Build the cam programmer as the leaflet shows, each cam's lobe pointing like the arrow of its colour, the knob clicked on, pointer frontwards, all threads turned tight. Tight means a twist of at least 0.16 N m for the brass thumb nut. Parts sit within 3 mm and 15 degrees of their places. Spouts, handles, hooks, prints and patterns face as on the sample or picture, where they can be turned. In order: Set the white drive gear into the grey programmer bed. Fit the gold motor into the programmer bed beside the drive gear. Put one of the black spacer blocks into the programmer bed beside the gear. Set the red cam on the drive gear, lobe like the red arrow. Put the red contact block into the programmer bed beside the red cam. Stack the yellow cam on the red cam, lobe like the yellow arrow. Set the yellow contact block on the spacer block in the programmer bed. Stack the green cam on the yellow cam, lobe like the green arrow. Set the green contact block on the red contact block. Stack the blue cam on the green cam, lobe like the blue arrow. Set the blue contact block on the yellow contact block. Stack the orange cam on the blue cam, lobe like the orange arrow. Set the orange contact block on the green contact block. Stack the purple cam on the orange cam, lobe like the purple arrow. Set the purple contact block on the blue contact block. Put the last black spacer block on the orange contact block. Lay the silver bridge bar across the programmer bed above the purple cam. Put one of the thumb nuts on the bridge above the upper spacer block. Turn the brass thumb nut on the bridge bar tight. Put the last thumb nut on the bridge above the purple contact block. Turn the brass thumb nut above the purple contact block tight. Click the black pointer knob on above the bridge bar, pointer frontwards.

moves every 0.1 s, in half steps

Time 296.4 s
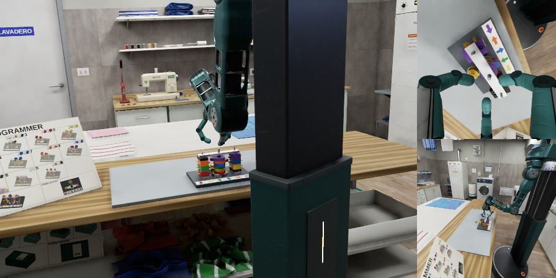C514 R504587573499600500429499430053t500465640i530517640m470517640e511549500

Rt500460513i537521513m463521513
Rt500464505i533519505m467519505
Rt500476499i521512499m480512499
Rt500488499
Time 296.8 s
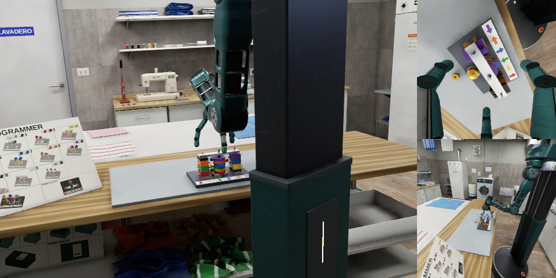C514 R504588573499600500429499430144t500421653i570540653m430540653e511549500

hold
hold
hold
R499494503
R499488507
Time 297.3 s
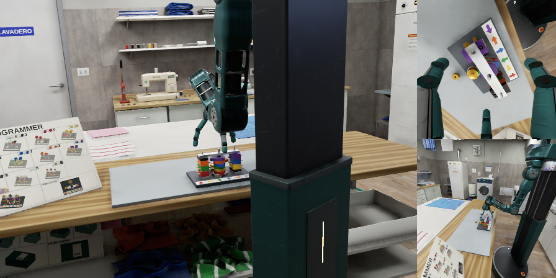C514 R504587573499600500429499430148t500416653i573542652m428542652e511549501

R499484514502498499500
R498484524500496500500t500503500i497498500m503498500
R495488535500494500500t500508500i492495500m508496500
R492492543499494498500t500512500i489494500m511494500
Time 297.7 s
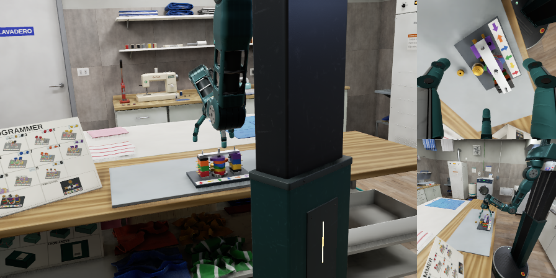C514 R503584578499600500431499428143t500420653i569540653m431540653e510548506

R493498552499494498500t500510500i490494500m510494500
R493502557500492500500t500508500i490494500m510494500
R493510557502492499500t500505500i490494500m510494500
R492520555502492499500t500505499i490494500m510494500
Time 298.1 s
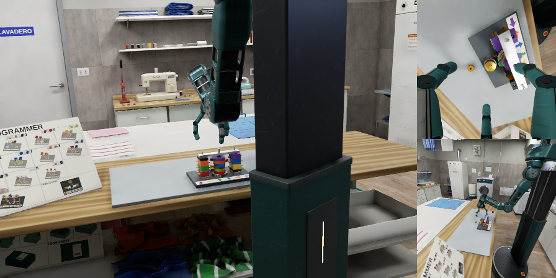C514 R501585590500600500435500424115t500432653i556532652m444532653e507545516

R492532548500494500500t500506499i490494500m510494500
R493540541500494500500t500508500i490494500m510494500
R495548532t500509500i490494500m510494500
R498552524503498501500t500509500i490494500m510494500
